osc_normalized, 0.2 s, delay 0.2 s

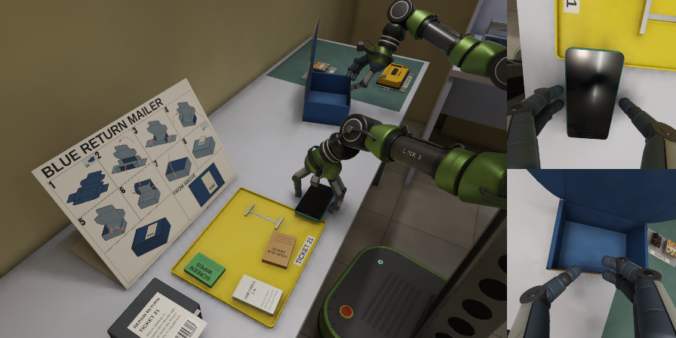R 467 -230 139, 53 8 -84, 59 -75 30, 30, tips 0 -24 146, 12 23 147, -12 23 146. L 313 201 18, -3 7 -100, 98 21 -1, 80, tips 0 49 145, 12 -48 147, -12 -48 147. Base. Camera 35 778 667, 49 -57 -66, -75 -66 1

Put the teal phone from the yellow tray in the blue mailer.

[0.038, -0.112, -0.041, -0.224, -0.041, 0.384, 0.53, 0.000, 0.000, 0.000, 0.000, 0.000, 0.000, 0.000, 0.000, 0.000, 0.000, 0.000, 0.000, 0.000, 0.000, 0.000, -0.27, 0.000, 0.000, 0.000, 0.000, 0.000, 0.000, 0.000, 0.000, 0.000, 0.000, 0.000, 0.000]
